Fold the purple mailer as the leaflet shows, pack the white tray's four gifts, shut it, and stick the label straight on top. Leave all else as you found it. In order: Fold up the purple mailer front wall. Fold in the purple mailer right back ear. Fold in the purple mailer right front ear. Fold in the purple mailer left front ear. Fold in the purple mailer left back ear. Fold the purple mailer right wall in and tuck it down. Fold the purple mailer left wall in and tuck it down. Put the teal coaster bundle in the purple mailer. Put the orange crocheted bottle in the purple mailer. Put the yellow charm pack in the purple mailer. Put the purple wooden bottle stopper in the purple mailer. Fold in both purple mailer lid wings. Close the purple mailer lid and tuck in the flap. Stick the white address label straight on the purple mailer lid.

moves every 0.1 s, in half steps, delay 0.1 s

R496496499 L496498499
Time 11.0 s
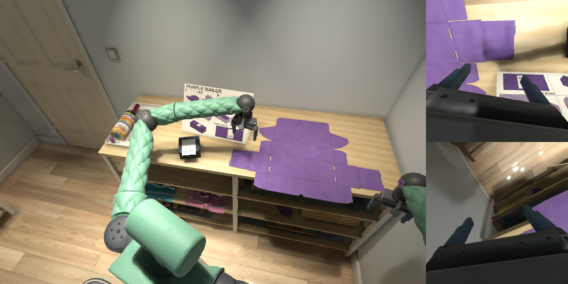C548 R662740361500600500414500551110e625671240 L528732473500600500414500551110e402695471

R496492499 L498494499
R498482499e502482518 L498484499e513492500
R498470499e505468517 L498470499e510478501
R496456499e505454517 L496456499e510466501
R495448496e503450516 L496450499e512460502
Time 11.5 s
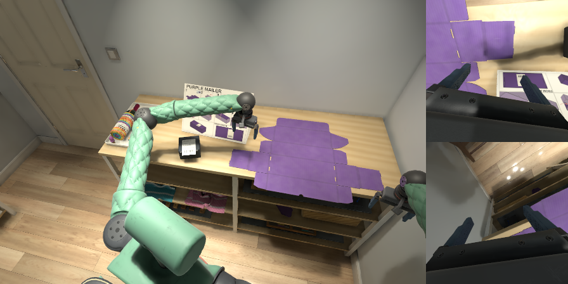C548 R662735361500600500414500551110e625666240 L528727473500600500414500551110e402690471

R497438497e500446517 L496442499e513456500
R498444499e502448518 L498444499e513458500
R498448499e501448520 L498448499e513460500
R498454499e502452518 L498456499e513464500
R496458499e504456518 L496460499e512466502
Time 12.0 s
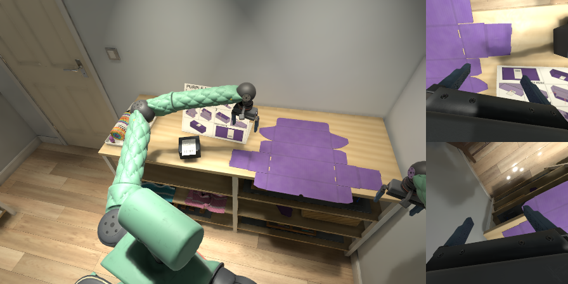C548 R662722361500600500414500551110e625653240 L528714473500600500414500551110e403678471

R496454499e505454517 L496454499e512464502
R496452499e504450518 L496452499e512460502
R496452499e502450518 L496452499e513460500
R496456499e502454518 L496456499e513464500
R498456499e504454518 L498458499e513466500
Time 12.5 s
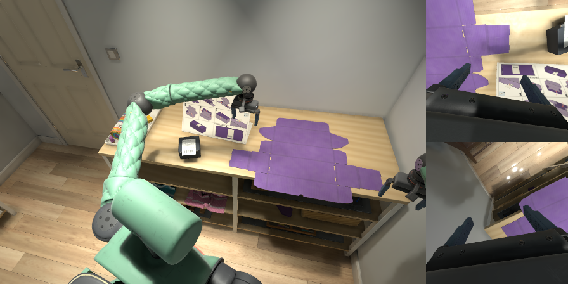C548 R662710361500600500414500551110e625642239 L528702473500600500414500551110e402667471

R499456497e504454518 L498458499e513466500
R499454497e504452518 L498456499e513464500
R496458499e504454518 L496460499e512466502
R494470498e506458519 L496470499e512472502
R496482499 Le512486502
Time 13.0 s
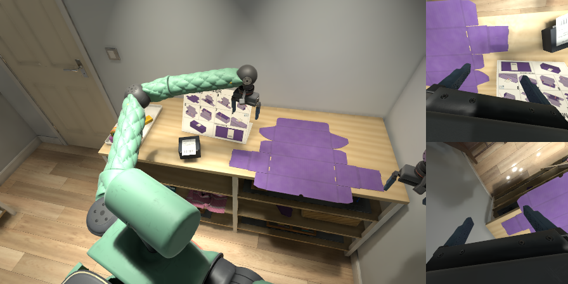C548 R662701361500600500414500551110e625632239 L528693473500600500414500551110e402656471

hold
hold
hold
L496494499
hold
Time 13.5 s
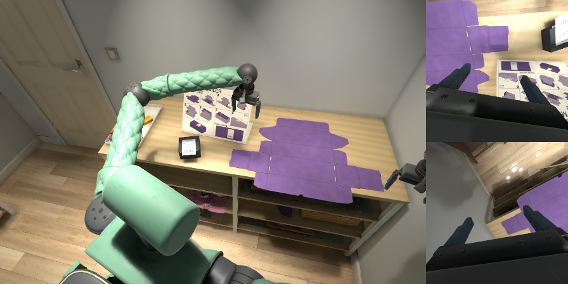C548 R662701361500600500414500551110e625631240 L528693473500600500414500551110e402656471

B502500501
B506499502
B511497503
B516496505
B521495507
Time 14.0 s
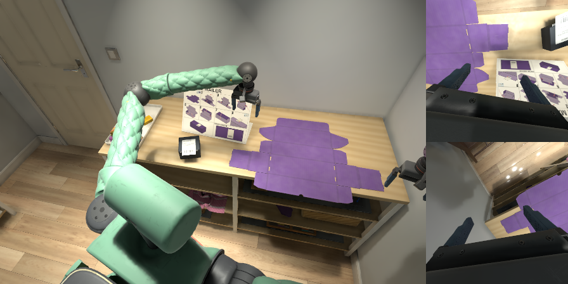C548 R664701366500600500413500550110e629631245 L529693477500600500413500550110e404656474

B525494508
B529493509
B532492510
B533492511
B533492511
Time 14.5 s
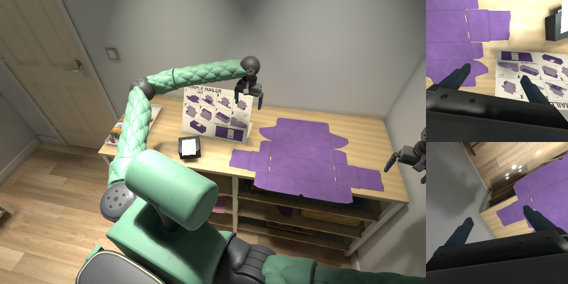C548 R672701385500600500412500547110e641631262 L534693491500600500412500547110e408656484

R495494496 B534492511
B533492510
B531493510
B528493509
B524494508
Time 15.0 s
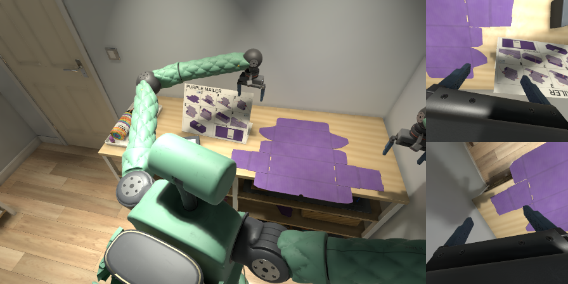C548 R681701406500600500410500544110e654631281 L538693507500600500410500544110e413656495

B519495506
B515497505
B509498503
hold
hold
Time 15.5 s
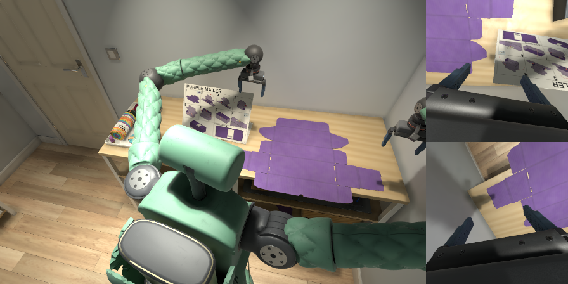C548 R683701414500600500409500542110e658631289 L539693513500600500409500542110e414656499

hold
R519514475497484473496 L506510483501488496495
R539530457493466447492 L516524472503476492491
R540524453496458435500 L520528462503470491500
R533508461498454434496 L519526460505468491486
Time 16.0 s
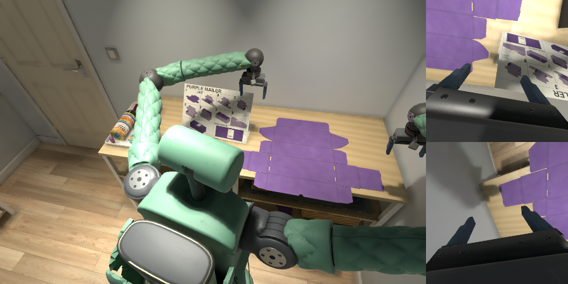C548 R690706407529596500407528524102e657633282 L542697508504600502404503529110e414657499

R516492472499452438500 L516524461505470491500
R502482482498450440494e489506458 L518526462503470491482
R489474490499446444500e472464465 L517526464503470491500
R478472490498446451493e463448461 L517524466503472491495
R469472487498446457500e458446457 L513522469503474491500
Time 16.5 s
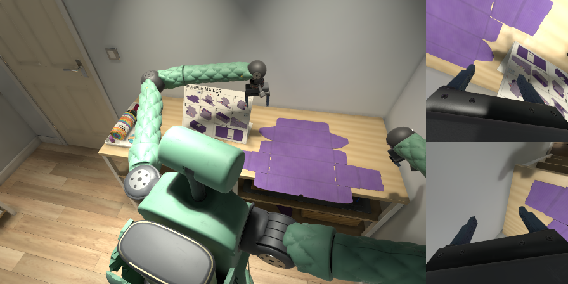C548 R691702403568570523431571485085e651630267 L547704498510599508401510503087e415659500

R461476484501444462500e457460449 L517522466503474491500
R461480480501444466493e449456446 L517520466505474493496
R454488473505436468500e434440447 L520524462505472491500
R449492471508434471493e432444446 L517524464503472491495
R444496478511436476500e452482445 L514524467503472491500
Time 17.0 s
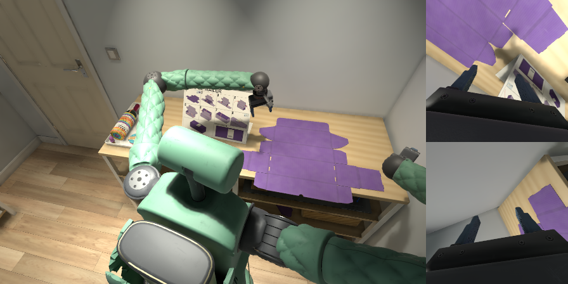C548 R680698397563547562473588461071e633615250 L553711489515598515404518479078e419661500

R447502488511442481494e478528441 L512522472503474492496
R455502497512450483500e499556449 L513516475502480494500
R461502503512458485500e513570458 L512512479502484494500
R462500510512462485500e520582462 L507512479504484495500
R462498510510466484495e521588465 L504512482504484495495
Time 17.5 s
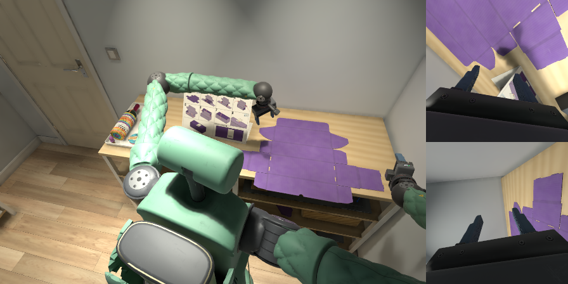C548 R669700396535531588504594466065e630628235 L556716483517596520411524462074e424662501

R467498509507472487500e520578473 L503508484501488496500
R471496509505478491500e520566486 L502504488501492498500
R476498508505482491500 L501506490501492498500
R478498507505484491500 L501506490501492496500
R480498508505484491500 L503504491501494496500
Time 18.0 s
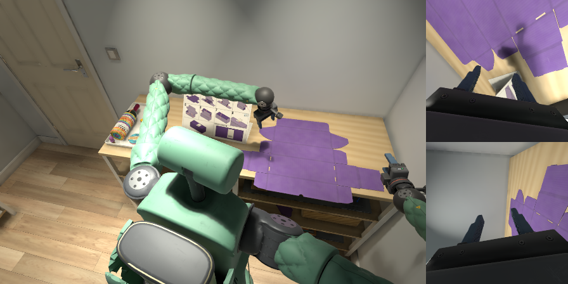C548 R662700399519523595519594473060e633646228 L557718480518596523416527454069e426663501

R480498508503484492500 L503502491501494498500
R478498507503484492500 L501504490501492498500
R478500507503484491496 L501504490501492498495
R478500509503484491500 L501504490501492498500
R478502509503484491500 L501504490501492496500e515496499
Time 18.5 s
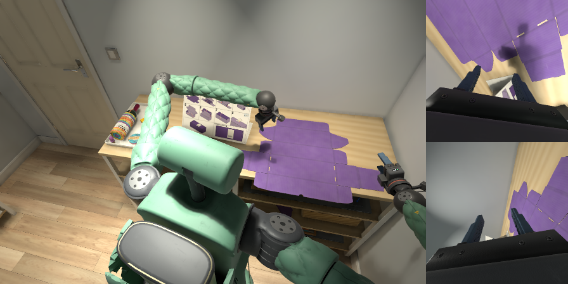C548 R657701401507520598529593479056e635664225 L559720477518595525419528448064e428663501

R475502510501484490500 L501506490501492496500e520500499
R473502510502482488500 L502504488501492498500
R473504510502482488500e516564514 L502504488501492498500
R474502512502482488500e518552515 L503504491501494496500
R474502512501482490500e519542519 L503504491501494496500
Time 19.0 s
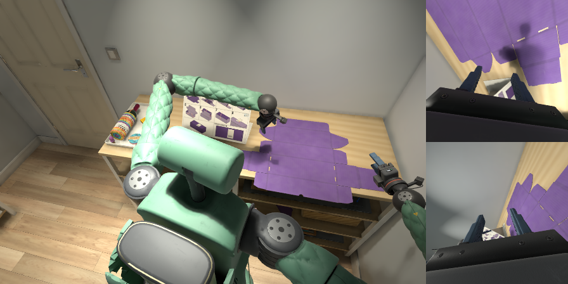C548 R651703404493518598541590487056e637680226 L560722475518594527424531443064e431663501

R467506514503478486496e519540524 L503508486501490496496
R447520524501460473500e534544542 L509514476504480495500
R430532535500444460496e551534565 L514520467505472493491
R429548538496440452500 L518528462503470491500
R438554537493442449500 L517526464503470491496
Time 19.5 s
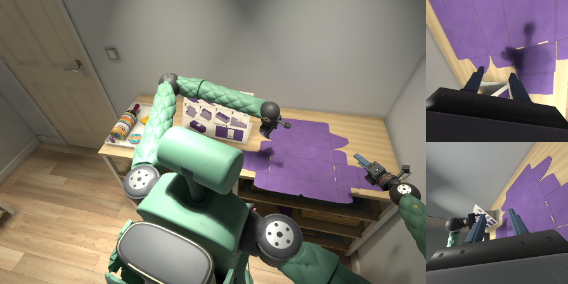C548 R638710411463524590565575507049e646688236 L564727469518593533437536431055e438665501

R445560536490442445500 L514526460505470491500
R460562535488446445495 L513524462505470491495
R474566537484450443500 L514526460503470491500
R489564543484454439500 L515530463503470491494
R503560550482458436500 L514532467505472491500
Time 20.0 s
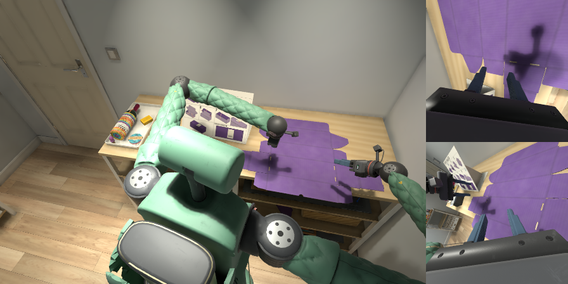C548 R630728422447557562585539537044e660684261 L568735459515590541461543419040e452670499

R518554557484462433496 L511534468505474493495
R528544565484466433500 L507536475502480494500
R531540562486472438493 L505538479502486494496
R520546539492484463500e518486581 L502540488501492496500e520522497
R505554510498496487493 L500538494501496498495e516526497
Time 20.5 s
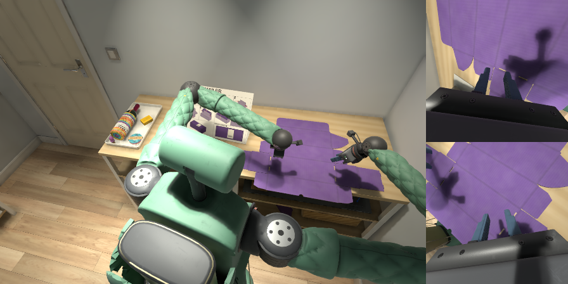C548 R636742436470586541581501558033e669681289 L571746454512588545477547415031e461676498

R499554496 L499534496
R498550495 L497532497
R496532499 L498520499
R497512501 L497508501
hold
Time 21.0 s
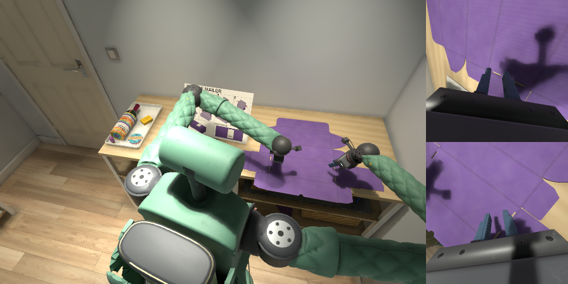C548 R636752436471586541581500558026e669682290 L571752453512588545478547414026e462681498

hold
hold
hold
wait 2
R494494498 L496496499
L494494498
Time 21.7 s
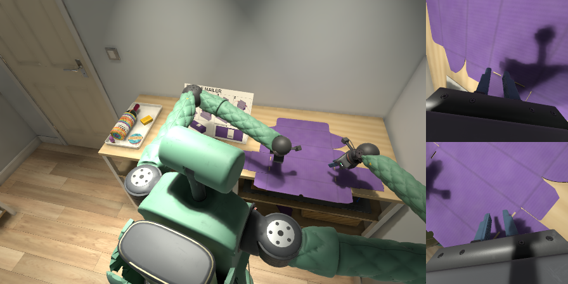C548 R636752436471586541581500558026e669682290 L571752453512588545478547414026e462681498

hold
hold
hold
R497538501498500499474 L497538501500500500474
R497574503 L497576501
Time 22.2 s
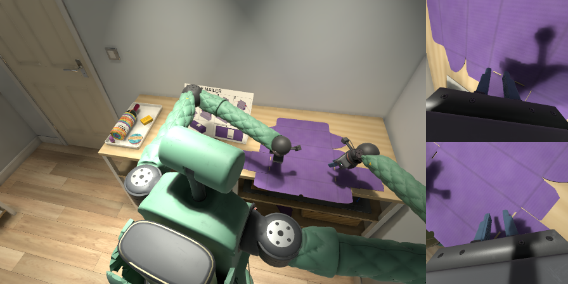C548 R636755436471587541581500558026e669683291 L571755453512588545478547414026e462682498

R497572503 L497576501
R499542502 L500544500
R499516497 L499516497
R498506495 L498504495
R503506491 L504506489
